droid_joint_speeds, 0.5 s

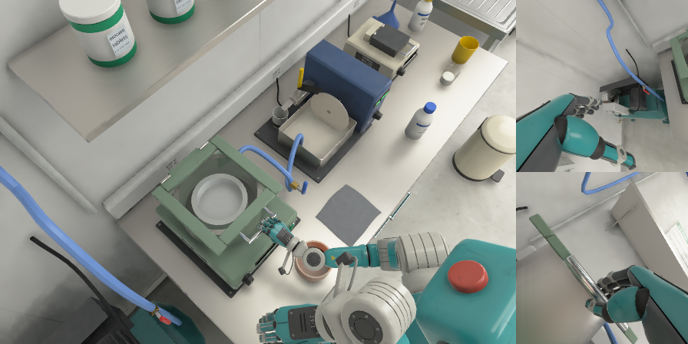R joints -15 15 3 97 -87 -41 105, 318 -319 238, 62 -53 -58, 44 -38 82, 10, tips 10 21 82, 14 41 83, 3 41 83, -8 41 81, -18 42 72. L joints 133 -1 -64 61 81 -115 61, 299 -36 662, 0 0 -100, -100 0 0, 63, tips 10 8 81, 14 -69 82, 3 -70 83, -8 -70 80, -19 -69 68. Torso joints 612. Camera 347 14 1209, -3 -46 -89, -100 5 0

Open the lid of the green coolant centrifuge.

[-0.03, -0.01, 0.04, 0.14, 0.10, 0.02, -0.16, 0.99, 0.000, 0.012, -0.003, 0.000, -0.010, -0.001, 0.000, -0.008, -0.001, 0.000, -0.016, -0.001, 0.000, -0.004, 0.000, 0.00, 0.00, 0.00, 0.01, 0.00, 0.00, 0.00, 0.00, 0.000, 0.000, 0.000, 0.000, 0.000, 0.000, 0.000, 0.000, 0.000, 0.000, 0.000, 0.000, 0.000, 0.000, 0.000, 0.000]
